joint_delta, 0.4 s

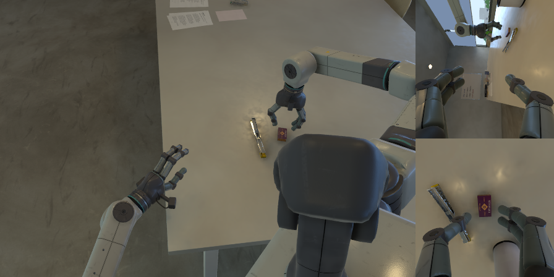R joints 82 101 -90 87 -85 71 -42, 391 -658 64, 0 0 -100, -89 -46 0, 47, tips 0 -33 146, 12 31 147, -12 31 147. L joints 53 12 -64 94 110 -27 -64, 511 -261 152, 0 -100 -1, 0 1 -100, 74, tips 0 46 146, 12 -45 147, -12 -45 147. Torso joints 199. Camera 90 169 905, 41 -53 -74, -79 -61 1

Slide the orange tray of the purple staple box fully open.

R491491490491504481498501t500500500i500500500m500500500 L500500500500500500500501t500500500i500500500m500500500
